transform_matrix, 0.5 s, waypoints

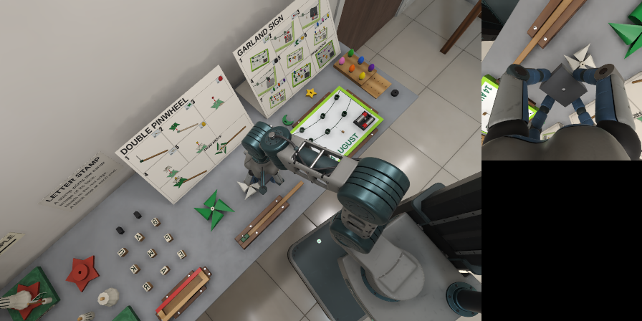R 184 -460 109, 0 0 -100, 19 -98 0, 63, tips 0 -40 157, 40 0 157, 0 42 157, -32 0 155. Base. Camera 319 -210 1040, -9 -33 -94, -83 55 -11
matrix: 0.981 0.194 -0.004 0.184 0.194 -0.981 -0.001 -0.460 -0.004 0.000 -1.000 0.109; gripper: 0.063; thumb: 0.000 -0.040 0.157; index: 0.040 0.000 0.157; middle: 0.000 0.042 0.157; ring: -0.032 0.000 0.155
base: 0.000 0.000 0.000

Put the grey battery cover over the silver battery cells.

matrix: 0.981 0.194 -0.003 0.184 0.194 -0.981 0.000 -0.460 -0.003 0.000 -1.000 0.109; gripper: 0.048; thumb: 0.000 -0.030 0.154; index: 0.027 0.001 0.153; middle: 0.001 0.025 0.152; ring: -0.028 0.001 0.153
base: -0.145 -0.006 0.077
